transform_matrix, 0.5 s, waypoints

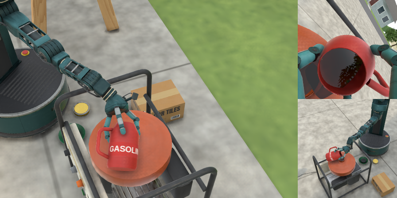R 833 -325 602, 61 -71 -34, -61 -70 36, 102, tips 0 -59 152, 49 28 152, -54 31 152. Camera 1221 -1034 1736, -25 61 -76, 92 39 1
matrix: 0.497 -0.615 0.612 0.833 0.013 -0.701 -0.713 -0.325 0.867 0.363 -0.341 0.602; gripper: 0.102; thumb: 0.000 -0.059 0.152; index: 0.049 0.028 0.152; middle: -0.054 0.031 0.152

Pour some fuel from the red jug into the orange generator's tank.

matrix: 0.452 -0.637 0.624 0.839 0.131 -0.645 -0.753 -0.325 0.882 0.422 -0.208 0.598; gripper: 0.087; thumb: 0.000 -0.020 0.144; index: 0.002 0.001 0.134; middle: -0.005 0.003 0.137
